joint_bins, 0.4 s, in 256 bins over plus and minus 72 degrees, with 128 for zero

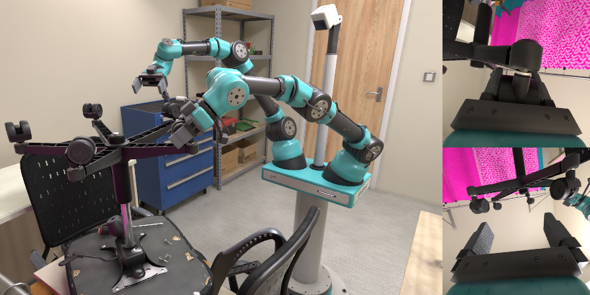R joints 10 19 70 34 46 -65, 709 -421 1279, 77 45 -45, -50 86 1, 94. L joints -24 61 29 -4 48 -18, 902 -36 1199, 64 -46 -62, 58 81 0, 48. Camera 1364 525 1415, -71 -62 -32, -66 76 0

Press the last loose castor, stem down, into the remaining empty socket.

128 128 128 128 128 128 255 129 119 147 133 108 124 103
